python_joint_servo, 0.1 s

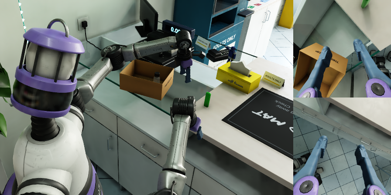R joints 79 -16 -60 67 -123 86 17, 507 216 127, 27 42 -86, 84 -55 0, 64. L joints 103 66 -87 70 -102 96 15, 542 594 152, 18 19 -97, 25 -96 -14, 51. Torso joints 268. Camera 274 -612 877, 6 81 -58, 100 -4 4
right.servo_j([1.382, -0.284, -1.052, 1.178, -2.153, 1.505, 0.295])
right.gripper.move(0.064)
left.servo_j([1.806, 1.158, -1.518, 1.215, -1.773, 1.678, 0.263])
left.gripper.move(0.051)
torso.move(0.268)

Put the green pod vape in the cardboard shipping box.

left.servo_j([1.772, 1.060, -1.509, 1.222, -1.846, 1.614, 0.658])
left.gripper.move(0.053)
